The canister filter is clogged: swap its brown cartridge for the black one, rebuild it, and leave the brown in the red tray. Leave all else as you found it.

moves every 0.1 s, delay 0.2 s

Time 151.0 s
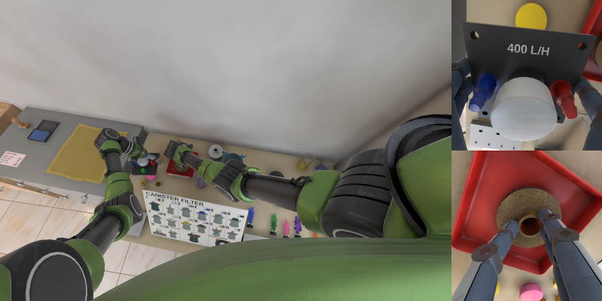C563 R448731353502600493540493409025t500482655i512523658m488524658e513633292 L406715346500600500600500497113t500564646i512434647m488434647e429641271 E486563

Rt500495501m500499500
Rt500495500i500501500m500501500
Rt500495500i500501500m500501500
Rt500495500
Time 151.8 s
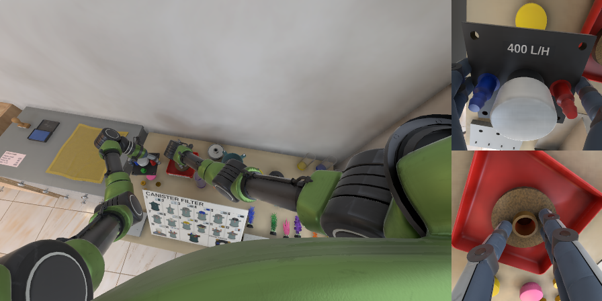C563 R447731353502600493540493409035t500471656i512523658m488524658e513633292 L406715346500600500600500497113t500564646i512434647m488434647e428641271 E486563

Rt500495500
Rt500495500
Rt500495500
Rt500495500
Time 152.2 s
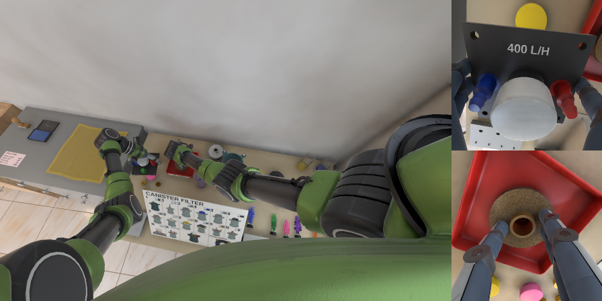C563 R447731353502600493540493409040t500467656i512523658m488524658e513633292 L406715346500600500600500497113t500564646i512434647m488434647e428641271 E486563

Rt500495500
Rt500495500
Rt500495500
Rt500495500
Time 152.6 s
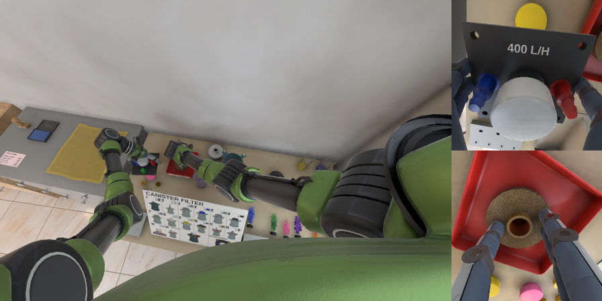C563 R447731353502600493540493409045t500461656i512523658m488524658e513633292 L406715346500600500600500497113t500564646i512434647m488434647e428641271 E486563

R501497500t500495499
R501493500t500495499
R501485500t500495499
R501477499t500495499
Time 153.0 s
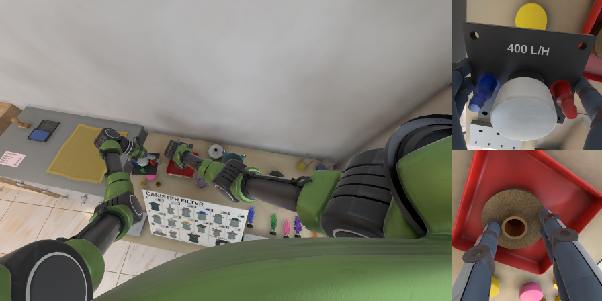C563 R447731353502600493540493409051t500456656i512523658m488524658e513633292 L406715346500600500600500497113t500564646i512434647m488434647e429641271 E486563

R502472498t500495499
R501470499t500495499
R502475498t500495499
R501481499t500495499
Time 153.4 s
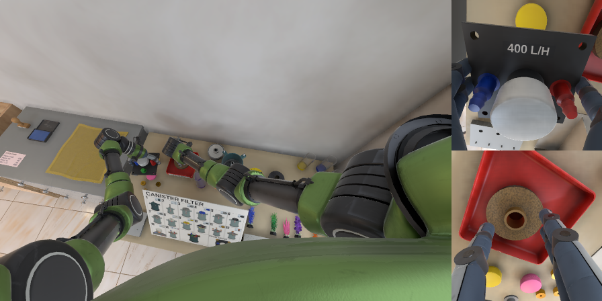C563 R448723353502600493540493408058t500449654i512523658m488524658e517637289 L406715346500600500600500497113t500564646i512434647m488434647e429641271 E486563

R501489499t500495499
Rt500495499
Rt500495499
Rt500495499
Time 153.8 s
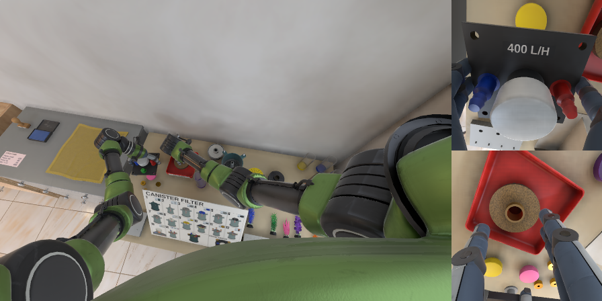C563 R447719353502600493540493409064t500443653i512523658m488524658e518638288 L406715346500600500600500497113t500564646i512434647m488434647e428641271 E486563

Rt500496499
hold
Rt500498499i500501500m500501500
Rt500496499i500511500m500510500
Rt500492497i500528497m500528497
Rt500490495i500535494m500537493
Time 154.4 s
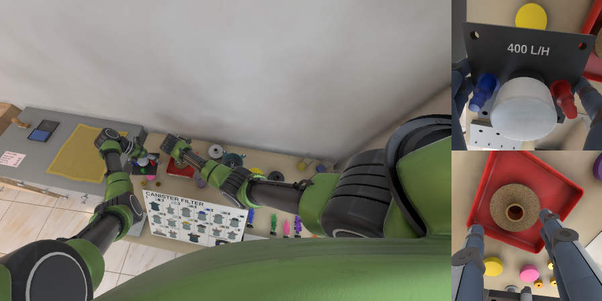C563 R447719353502600493540493409070t500437652i512524658m488525658e518638288 L406715346500600500600500497113t500564646i512434647m488434647e428641271 E486563

Rt500491495i500534492m500536491
Ri500529490m500528490
Ri500519493m500517494
hold
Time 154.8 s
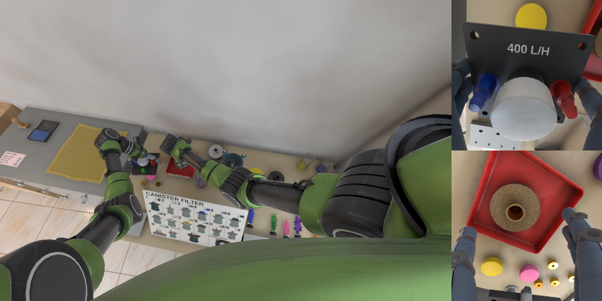C563 R447719353502600493540493409111t500428648i512555654m488557653e518638288 L406715346500600500600500497113t500564646i512434647m488434647e429641271 E486563

hold
R507493498500502500500
R514485497500505500500
R526472495500510500500
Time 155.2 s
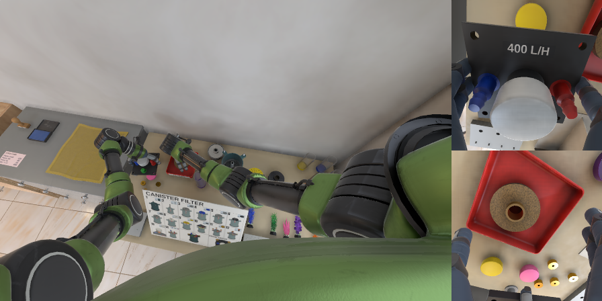C563 R447719353502600493540493409126t500425646i512574647m488574647e519638288 L406715346500600500600500497113t500564646i512434647m488434647e429641271 E486563

R537460493501514500500
R545451491501517500500
R550447490501519499500
R555448489500521499500
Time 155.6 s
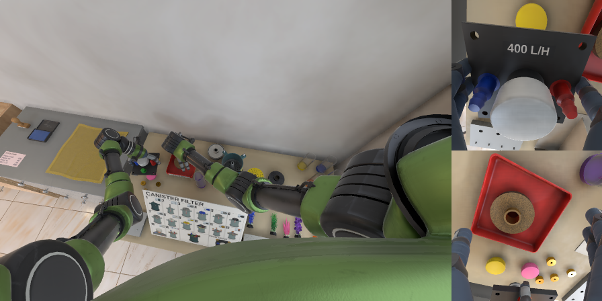C563 R453712352502600493532493406126t500425646i512574647m488574647e524642284 L406715346500600500600500497113t500564646i512434647m488434647e429641271 E486563

R559453489500522499500
R563464488500524499500
R565476487501525499500
R567487487501526498500
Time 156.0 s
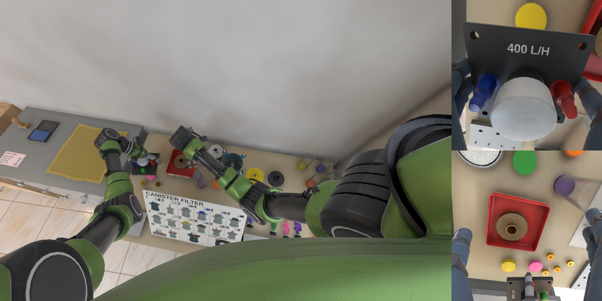C563 R471694348500600494508494400126t500425646i512574647m488574647e538648275 L406715346500600500600500497113t500564646i512434647m488434647e428641271 E486563

R568494487501526498500
R568498487501526498500
R568500487501526499500
R567500487501526499500
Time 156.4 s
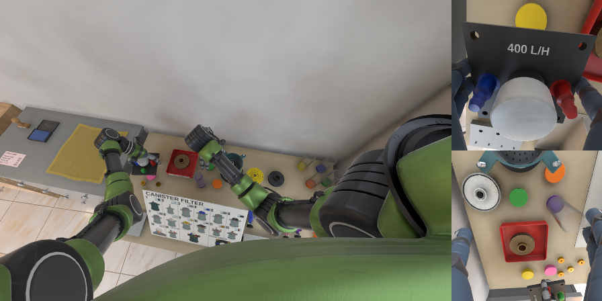C563 R492690344500600495480495402126t500425646i512574647m488574647e548651267 L406715346500600500600500497113t500564646i512434647m488434647e428641271 E486563

R567500487501526499500
R567499487501526499500
R567500487501526499500
R567502487501526499500
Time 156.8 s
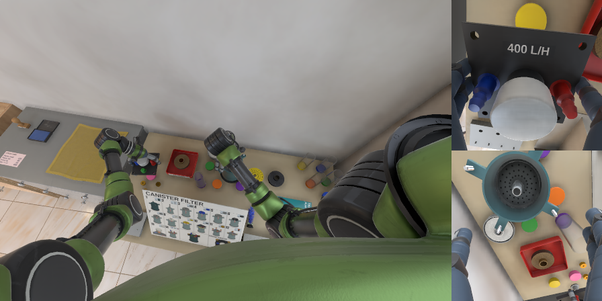C563 R513690340499600496453496412126t500425646i512574647m488574647e557652258 L406715346500600500600500497113t500564646i512434647m488434647e428641272 E486563

R567506487501526499500
R566515488501526498500
R564526488501525498500
R560539489501523498500
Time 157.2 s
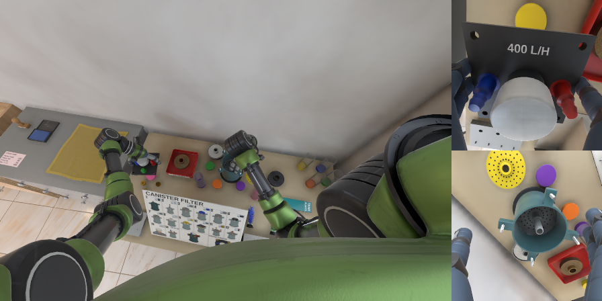C563 R534691336498600498430497429126t500425646i512574647m488574647e561651248 L406715346500600500600500497113t500564646i512434647m488434647e428641272 E486563

R556547489501521499500
R554551489501521499500
R554550489501521499500
R554547489501521499500
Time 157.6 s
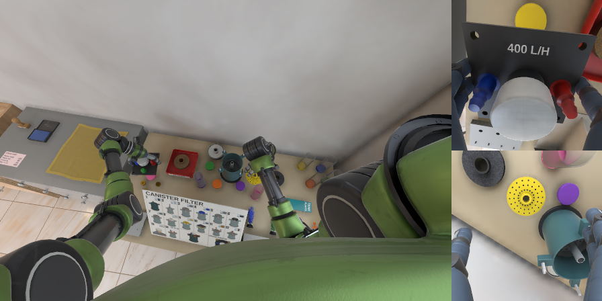C563 R552703333499600499414498449126t500425646i512574647m488574647e561650241 L406715346500600500600500497113t500564646i512434647m488434647e428640272 E486563

R551541489501520499500
R542531491501516499500
R531521493501512499500
R518511496
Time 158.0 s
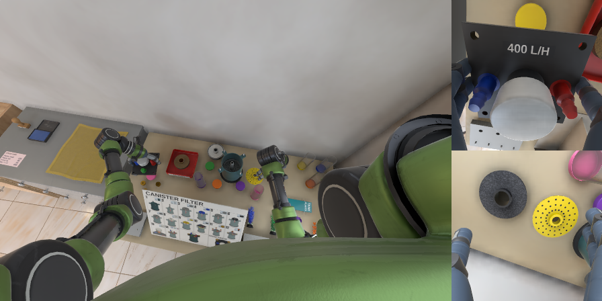C563 R567716330499600499406499467126t500425646i512574647m488574647e558650239 L406715346500600500600500497113t500564646i512434647m488434647e428640272 E486563

hold
hold
hold
hold
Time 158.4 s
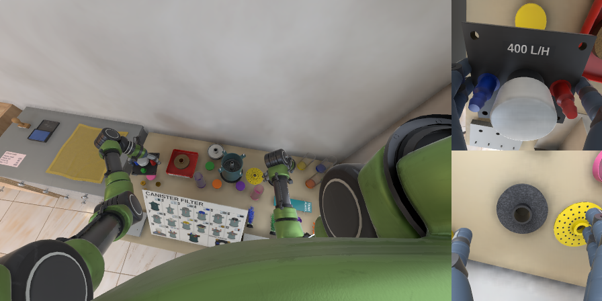C563 R574722328500600500403500477126t500425646i512574647m488574647e556650239 L406715346500600500600500497113t500564646i512434647m488434647e428640272 E486563

Rt500506503i500497501m500497501
Rt500534510i500484506m500488505
Rt500566508i500462510m500465510
Rt500589492i500448508m500445508
Rt500585474i500452503m500448504
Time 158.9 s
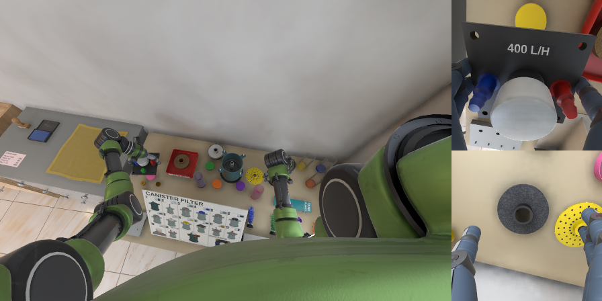C563 R575722328500600500403500477088t500456655i512559652m488562652e556650239 L406715346500600500600500497113t500564646i512434647m488434647e428640272 E486563

Ri500470500
Rt500526483i500487499
Rt500518487i500489499m500487498
Rt500516488i500489499m500488499
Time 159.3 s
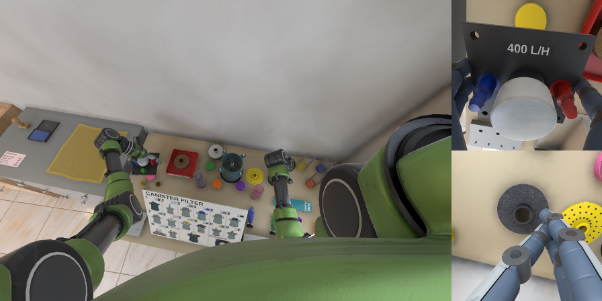C563 R575722328500600500403500477000t500522643i512525657m488525658e556650239 L406715346500600500600500497113t500564646i512434647m488434647e428640272 E486563

Rt500495503
hold
Rt500495503
Rt500495502
Rt500495502
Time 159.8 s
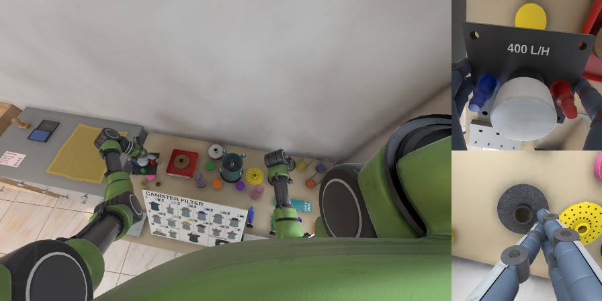C563 R575722328500600500403500477000t500516646i512520657m488521658e556650239 L406715346500600500600500497113t500564646i512434647m488434647e428640272 E486563

Rt500494503m500493499
Rt500492503
Rt500492503
Rt500492503
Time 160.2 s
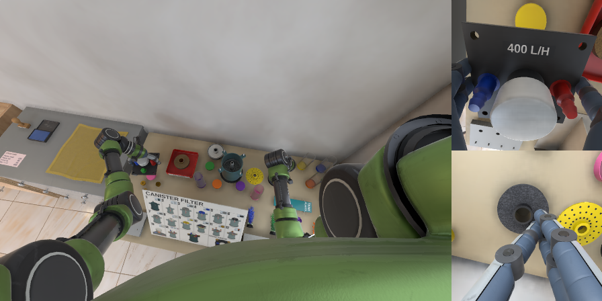C563 R575722328500600500403500477000t500511648i512517657m488517657e556650239 L406715346500600500600500497113t500564646i512434647m488434647e428640272 E486563

Rt500492503
Rt500492503
Rt500492502
Rt500492502
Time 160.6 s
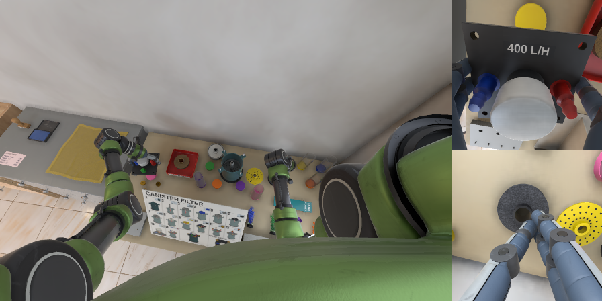C563 R575722328500600500403500477000t500503652i512514656m488513657e556650239 L406715346500600500600500497113t500564646i512434647m488434647e428640272 E486563

Rt500492502
Rt500492502
R500500500t500492502
Rt500492501
